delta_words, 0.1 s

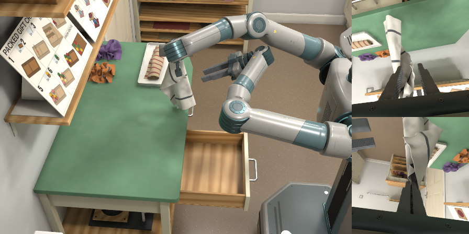R -7 1008 1475, 5 55 84, -100 1 5, 2. L 108 1105 1423, -87 47 16, -18 0 -98, 40. Base. Camera 2195, -1 69 73, 100 2 0

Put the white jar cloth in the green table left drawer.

R right 0 tipaway 0 close 2 L right 0 B500500500
